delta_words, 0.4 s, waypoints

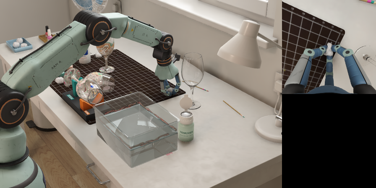R 97 860 1666, 16 97 17, 42 9 -90, 5, tips 0 -10 147, 10 6 148, -7 6 145. Base. Camera 878, -1 46 89, 100 3 0

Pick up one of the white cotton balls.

R left 19 up 46 near 30 tipleft 1 close 5t500506497i492496496m501497499 B500500500
